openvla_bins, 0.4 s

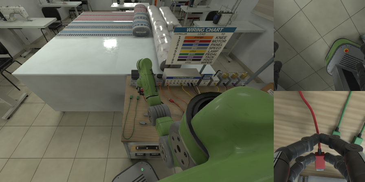R 46 11 829, 1 67 74, -99 12 -10, 0, tips 19 -4 146, 18 5 146, -18 14 146, -18 -13 146. L -566 518 464, 0 65 76, 61 -60 51, 126, tips 18 74 147, 18 -74 147, -18 -74 147, -18 74 147. Base. Head -30 50. Camera 715, 0 -65 -76

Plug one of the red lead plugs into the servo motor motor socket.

80 108 148 125 145 148 0 128 128 128 128 128 128 128 128 128 128 128 128 128 128 128 128 128 128 255 128 128 128 128 128 128 128 128 128 128 128 128 128 128 128 128 128
